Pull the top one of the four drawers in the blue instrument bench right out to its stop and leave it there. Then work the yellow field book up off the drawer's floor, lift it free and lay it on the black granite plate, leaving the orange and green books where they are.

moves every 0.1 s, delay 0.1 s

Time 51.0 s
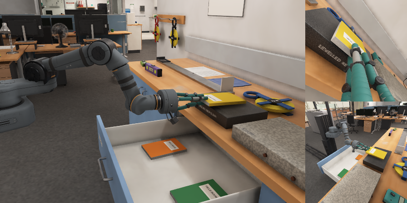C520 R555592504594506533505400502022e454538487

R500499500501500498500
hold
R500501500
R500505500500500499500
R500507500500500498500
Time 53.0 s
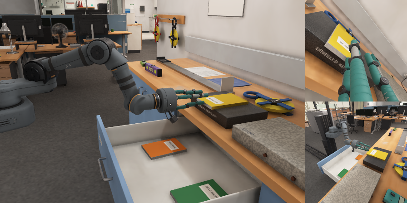C520 R555590504594502533502400501039e454538487

R510500504
R507500502
R504500501
hold
hold
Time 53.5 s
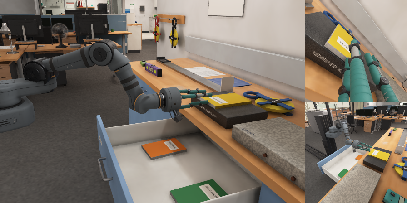C520 R558590505594502533502400501039e455540488

hold
hold
hold
R500501501
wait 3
R486492495500500500537
R473484490
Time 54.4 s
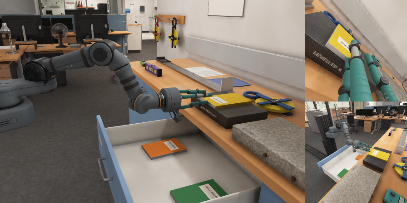C520 R556589505594503533503400501039e454538487

R469477487
R471474488
R473474489
R475475491
R484484494
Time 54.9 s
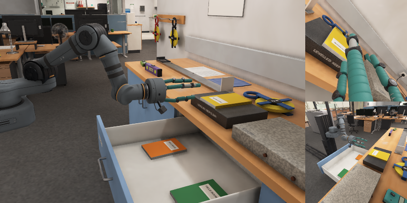C520 R541577500594503533503400501073e445525485

hold
hold
hold
hold
hold
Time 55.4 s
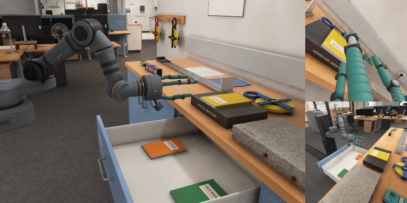C520 R539574499594503533503400501076e442521484

R500499499
R500499498
hold
hold
hold
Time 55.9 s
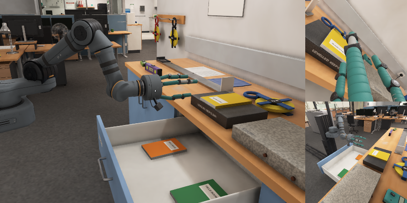C520 R539574498594503533503400501076e442521483

hold
hold
hold
hold
hold
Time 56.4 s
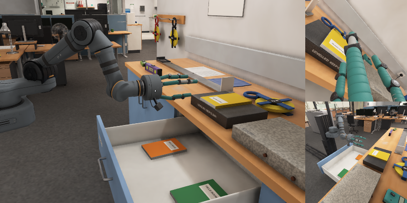C520 R539574498594503533502400501076e442521483

hold
hold
hold
hold
hold
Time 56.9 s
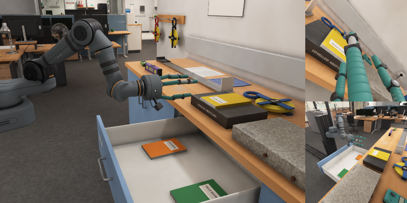C520 R539574498594503533502400501076e442521483

done
